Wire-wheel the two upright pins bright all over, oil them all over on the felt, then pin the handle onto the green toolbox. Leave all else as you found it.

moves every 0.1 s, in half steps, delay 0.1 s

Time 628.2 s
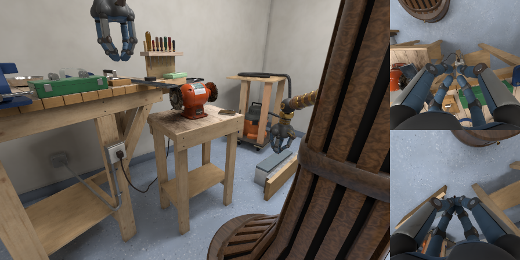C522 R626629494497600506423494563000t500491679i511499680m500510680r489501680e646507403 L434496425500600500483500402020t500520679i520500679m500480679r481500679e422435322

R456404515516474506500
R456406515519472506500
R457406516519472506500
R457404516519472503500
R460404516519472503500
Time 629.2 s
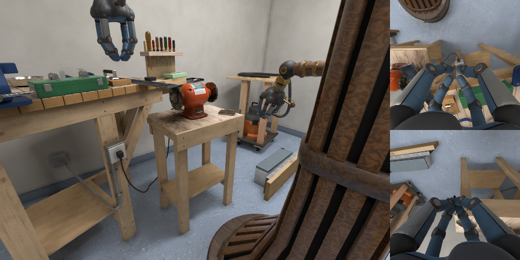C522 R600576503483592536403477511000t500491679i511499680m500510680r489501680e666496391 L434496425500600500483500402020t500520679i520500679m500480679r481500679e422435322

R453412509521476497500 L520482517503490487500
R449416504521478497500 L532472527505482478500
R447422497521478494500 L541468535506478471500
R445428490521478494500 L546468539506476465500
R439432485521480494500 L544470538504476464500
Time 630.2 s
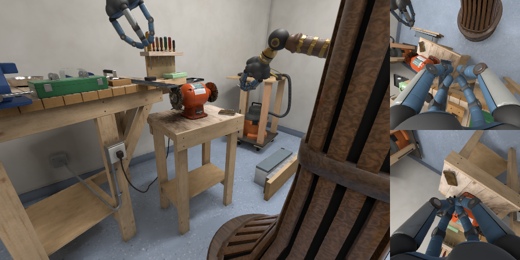C522 R567535499474576559406495465000t500491679i511499680m500510680r489501680e670495396 L455484443548586514522504403020t500520679i520500679m500480679r481500679e425448332

R434446473519484490500 L546494539497480463500
R433444474519484490500 L546496539497480463500e522540521
R432446471519484490500 L546498539494482464500
R432446471518484489500 L545504536493484462500
R434446473519484487500 L547508537493484462500
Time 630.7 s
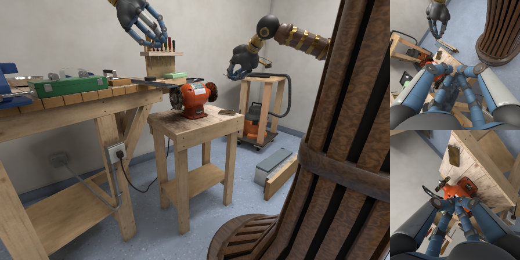C522 R548520491471568568413512451000t500491679i511499680m500510680r489501680e662501404 L468482454572566521538488409020t500520679i520500679m500480679r481500679e431459338

R432446471520486488500 L546510539493486462500
R432446471520486488500 L546514539491488461500
R434446473519486487500 L547518537488488461500e533544526
R434446473519486487500 L550522537488490461500e535542527
R432446471519488487500 L549524539490490463500
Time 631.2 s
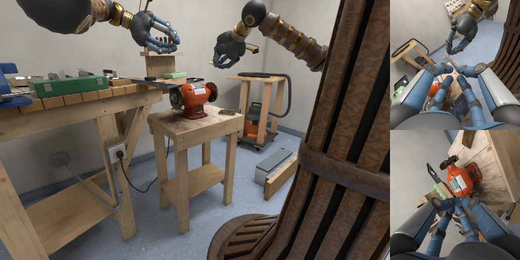C522 R528504484470558576424533444000t500491679i511499680m500510680r489501680e644509414 L480485465589537526540463416020t500520679i520500679m500480679r481500679e440473346

R435446474519488487500 L547526537489492464500
R450456478516490490500 L538522530491494471500
R466470484511494493500 L527516521494496479500
R484484491505496497500 L516508509498498490500
hold
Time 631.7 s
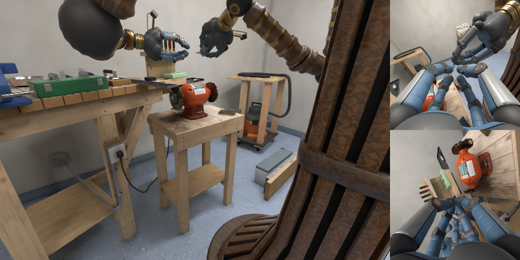C522 R513493478469550581433548444000t500491679i511499680m500510680r489501680e626512420 L490491474595514529532446422020t500520679i520500679m500480679r481500679e451483352

hold
L503498500
hold
hold
R504498501
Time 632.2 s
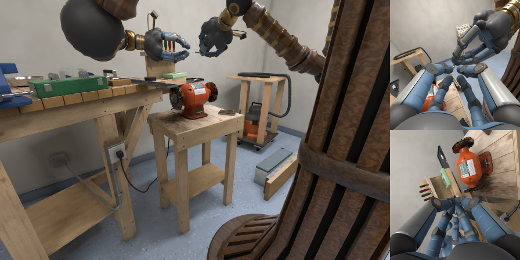C522 R513493478468550581433548444000t500491679i511499680m500510680r489501680e625512420 L490491474595514529532446422020t500520679i520500679m500480679r481500679e451484353

L502498501
hold
hold
hold
hold
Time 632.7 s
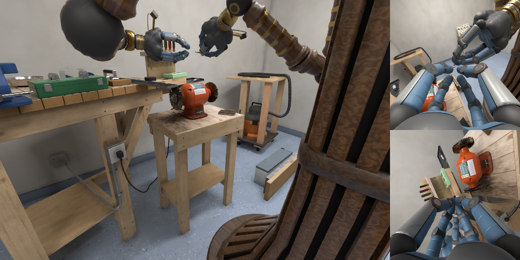C522 R513492478468550581433548444000t500491679i511499680m500510680r489501680e625512420 L490491474595514529532446422020t500520679i520500679m500480679r481500679e451484353

R504498498
hold
hold
hold
hold
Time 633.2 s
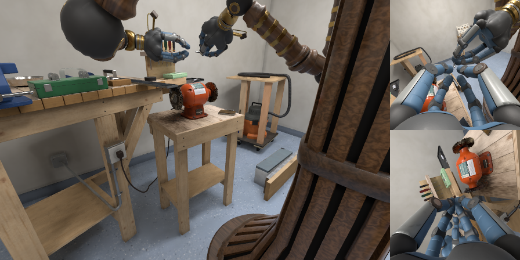C522 R513492478468550581433548444000t500491679i511499680m500510680r489501680e625512420 L490491474595514529532446422020t500520679i520500679m500480679r481500679e451484353

hold
hold
hold
hold
hold
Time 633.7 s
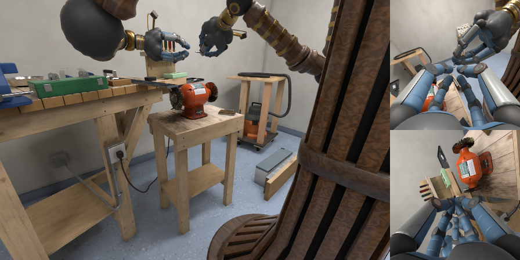C522 R513492478468550581433548444000t500491679i511499680m500510680r489501680e625512420 L490491474595514529532446422020t500520679i520500679m500480679r481500679e451484353

hold
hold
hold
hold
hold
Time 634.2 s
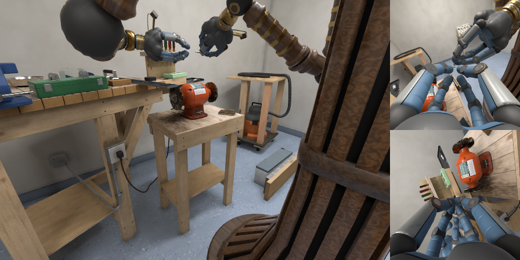C522 R513492478468550581433548444000t500491679i511499680m500510680r489501680e625512420 L490491474595514529532446422020t500520679i520500679m500480679r481500679e451484353

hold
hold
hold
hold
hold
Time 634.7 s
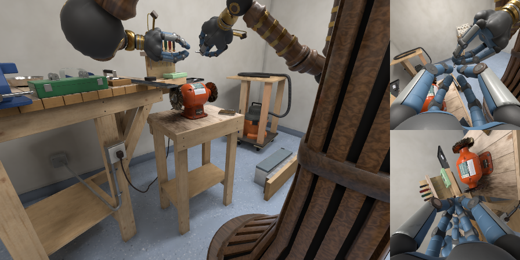C522 R513492478468550581433548444000t500491679i511499680m500510680r489501680e625512420 L490491474595514529532446422020t500520679i520500679m500480679r481500679e451484353

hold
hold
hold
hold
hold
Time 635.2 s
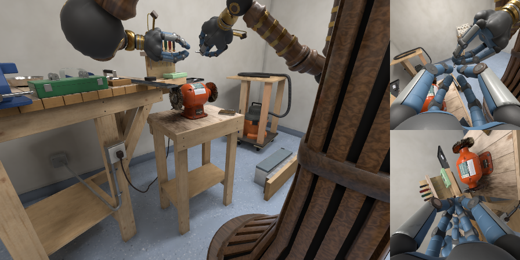C522 R513492478468550581433548444000t500491679i511499680m500510680r489501680e625512420 L490491474595514529532446422020t500520679i520500679m500480679r481500679e451484353

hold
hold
L513500503
L522502508
L532504512
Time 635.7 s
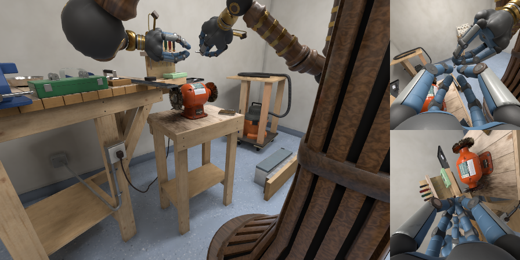C522 R513492478468550581433548444000t500491679i511499680m500510680r489501680e625512420 L491491475595514529532446422020t500520679i520500679m500480679r481500679e451484353

L538506514e505504512
L536506513
L529502509
L525502508
L522502505
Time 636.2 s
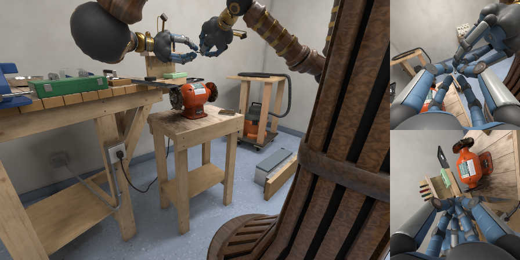C522 R514492478468550581433548444000t500491679i511499680m500510680r489501680e625512420 L499492478595514529532446422020t500520679i520500679m500480679r481500679e454485355

L516500503
L512500502
hold
hold
hold
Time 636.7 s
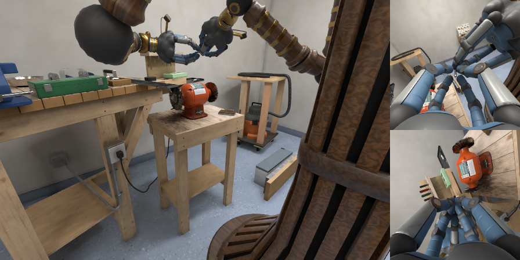C522 R513492478468550581433548444000t500491679i511499680m500510680r489501680e625512420 L502493479595514529532446422020t500520679i520500679m500480679r481500679e455486356

hold
hold
hold
hold
hold
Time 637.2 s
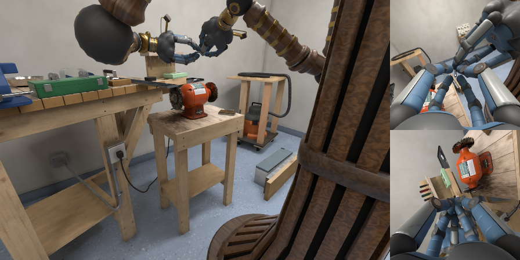C522 R513492478468550581433548444000t500491679i511499680m500510680r489501680e625512420 L502493479595514529532446422020t500520679i520500679m500480679r481500679e455486356

hold
hold
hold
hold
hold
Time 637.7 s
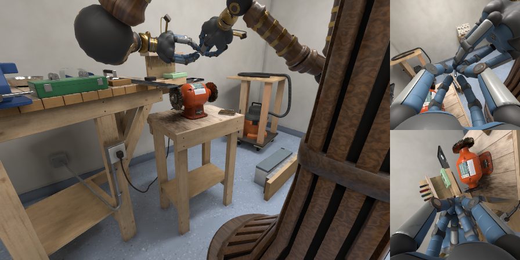C522 R513492478468550581433548444000t500491679i511499680m500510680r489501680e625512420 L502493479595514529532446422020t500520679i520500679m500480679r481500679e455486356

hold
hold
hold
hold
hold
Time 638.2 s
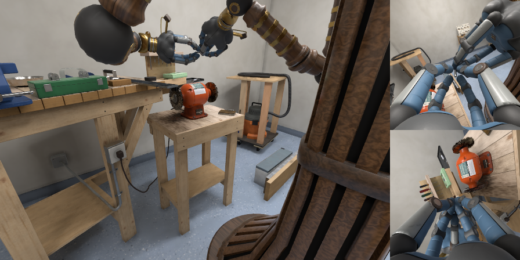C522 R513492478468550581433548444000t500491679i511499680m500510680r489501680e625512420 L502493479595514529532446422020t500520679i520500679m500480679r481500679e455486356

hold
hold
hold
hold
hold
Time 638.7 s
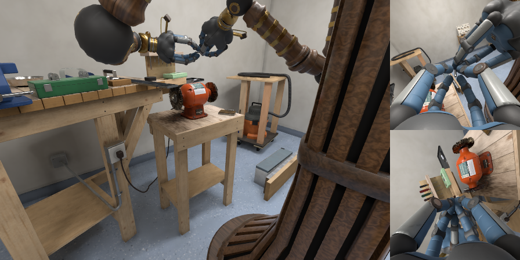C522 R513492478468550581433548444000t500491679i511499680m500510680r489501680e625512420 L502493479595514529532446422020t500520679i520500679m500480679r481500679e455486356

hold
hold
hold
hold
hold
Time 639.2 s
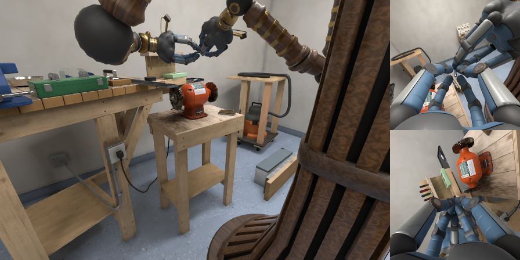C522 R513492478468550581433548444000t500491679i511499680m500510680r489501680e625512420 L502493479595514529532446422020t500520679i520500679m500480679r481500679e455486356

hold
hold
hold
Lt500499500i499500500
L506498500t500494500i494500500m500505500r505500500
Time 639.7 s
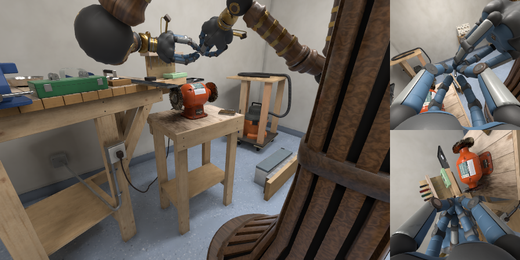C522 R513492478468550581433548444000t500491679i511499680m500510680r489501680e625512420 L502493479595514529532446422020t500520679i520500679m500480679r481500679e455486356

hold
Lt500494500i494500500m500505500r505500500
Lt500494499i493500499m500506499r506500499
Lt500494500i493500500m500506500r506500500
Lt500494499i493500499
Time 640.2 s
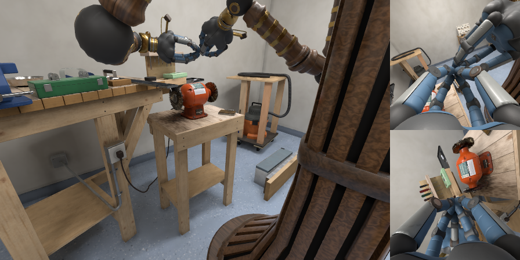C522 R513492478468550581433548444000t500491679i511499680m500510680r489501680e625512420 L502493479595514529532446422006t500512679i513500680m500486679r486500679e455487356

Lt500499500m500506500r500500499
Lt500498499i496500498m500503499r503500499
Lt500486492i480500488m500519488r520500488
Lt500474482i465500473m500534473r537500474
Lt500470478i460500467m500539467r541500467
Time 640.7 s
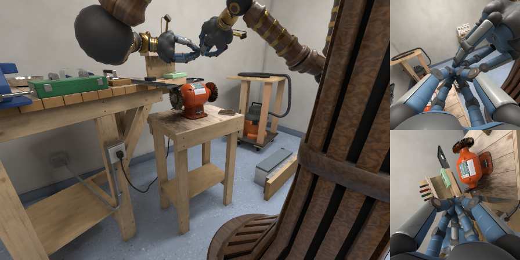C522 R513492478468550581433548444000t500491679i510499680m500510680r489501680e625512420 L502493479595514529532446422000t500509680i509500680m500489679r489500679e455487356

Li460500467
Lm500539467r541499466
hold
L503500500t500472478i461502465m500541465r541494465
Lt500470476i459502462m500543462r543494462
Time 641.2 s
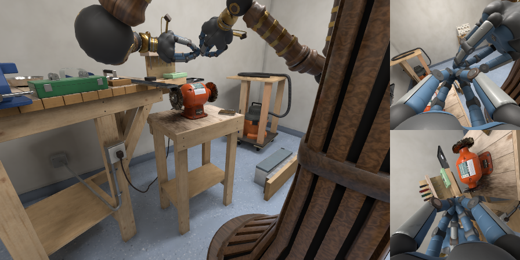C522 R513493478468550581433548443001t500491679i510499679m501511681r490502680e625512420 L502493479595514529532446422000t500507678i505498678m499489679r490506679e455487356

Rm499489494 Lr544494462
hold
Lt500469476
hold
hold
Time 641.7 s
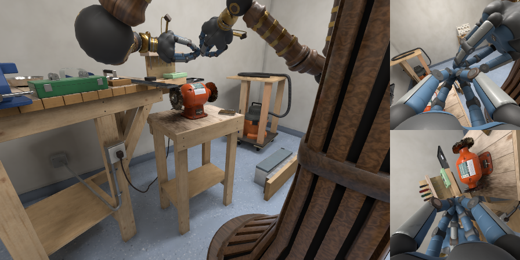C522 R513493478468550581433548443001t500491679i510499679m502512681r490502680e625512420 L502493479595514529532446422000t500507678i506497678m497488679r488505679e455487356

Lt500470477i460502464m503543463r544494463
Lt500476482i467502472m503536471r537494471
Lt500482487i474502480m502528479r529494479
Lt500488491i482502487m502520486r521493486
R503498500 Lt500494496i491501494m501511493r512493493
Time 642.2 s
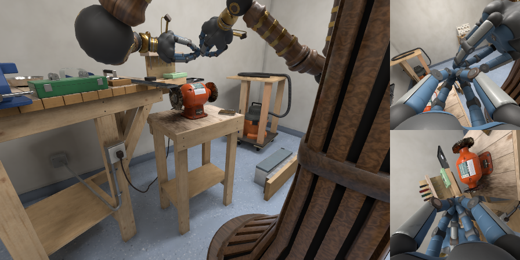C522 R513492478468550581433548443002t500491679i510499679m503512681r490502680e625512420 L502493479595514529532446422000t500508678i506496678m496488679r487505679e455487356

Lt500499499i499501499m501504498r504493498
Li499500499
Lm500504497r504493497
Lt500498498
hold
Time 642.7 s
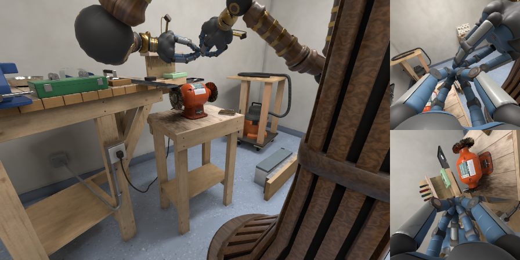C522 R513492478468550581433548444001t500491679i510499679m503512681r490502680e625512420 L502493479595514529532446422004t500509678i509496678m497485680r485503680e455487356

Rt500504498i493501497m498491495r508498496
hold
hold
Rr508498496 Lt500496498i494501497m500508496r508498496
Lt500487493i481502488m501522487r522499487
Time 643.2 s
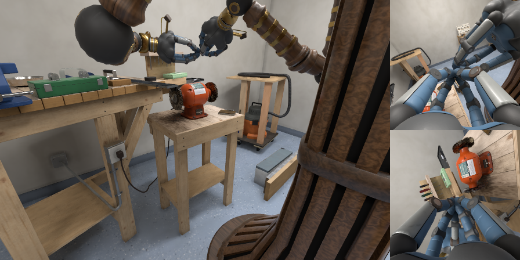C522 R513492478468550581433548443001t500490679i510498680m501511681r489502680e625512420 L502493479595514529532446422003t500508677i508496678m497486679r486500679e455487356

Rm499491495 Lt500480486i470502477m501533477r533499477
Lt500479486i469502476m502534476r534499476
Li469502476
Rt500505497i493501496m499490495r509498495 Lt500479486i470504476m503536473r534494475
Ri492501495m499489494 Lt500477483i467505472m505540468r538494470
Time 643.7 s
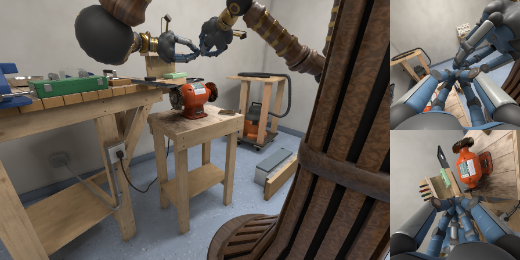C522 R513493478468550580433548443002t500490679i510499680m501512681r490502680e625512420 L502493479595514529532446422000t500505676i503494675m495487679r489506677e455487356

Lt500480487i472505479m506535475r534494476
Lt500485490i478506485m506529481r528494482
Lt500489494i484506490m507524486r522494487
Lt500492496i487508493m507519490r518493490
Lt500494497i490508495m507516492r515493492
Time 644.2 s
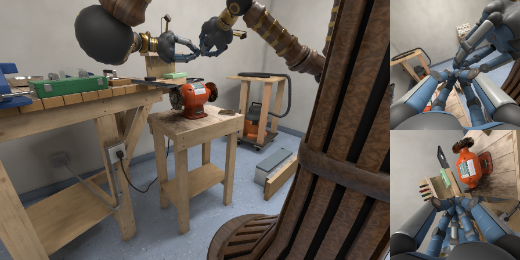C522 R513492478468550581433548443002t500490679i510498679m501512681r490502680e625512420 L502493479595514529532446422000t500505677i504492676m493487679r489507679e455487356

Lt500495498i492508496m507514493r513493494
Lt500496497i493508496m507513493r511493494
Lt500496498i494507497m507512494r510493495
Lt500498498i497505498m505509495r507494496
Lt500498499i498505499m503507496r506494497
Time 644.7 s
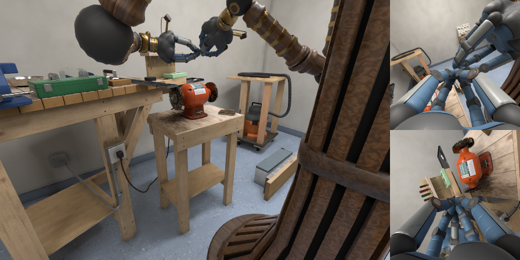C522 R513492478468550581433548444001t500490679i510498679m501511681r490502680e625512420 L502493479595514529532446422001t500507678i505495677m496487680r488506680e455487356

Ri493502497m499490495r508498496 Lm502507496
Rm499491495r507498496
Lt500498499i498503499m499505497r506494497
Lt500498499i500503500r505495497
Lm500504498r505495498
